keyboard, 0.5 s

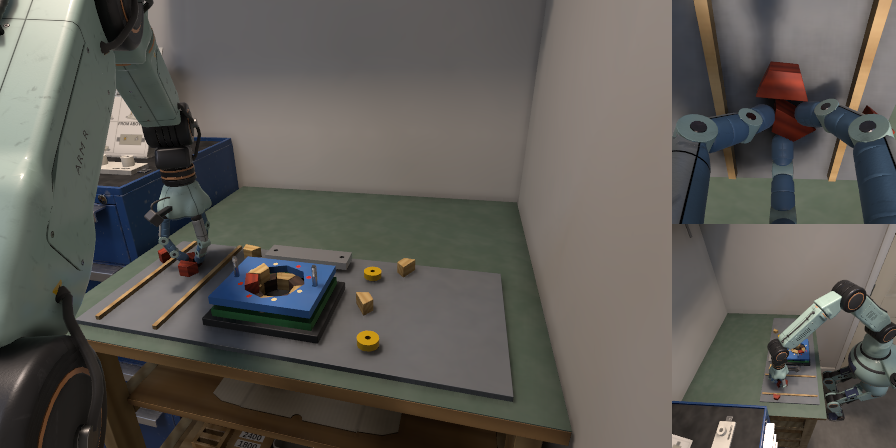R -295 381 743, 0 100 1, -72 -1 70, 19, tips 0 -17 146, 17 9 146, -16 8 146. Base. Camera 417, -2 41 91, 100 4 0

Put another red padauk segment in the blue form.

> d44 r73 s47 q3 x15 middle 1 1 -1
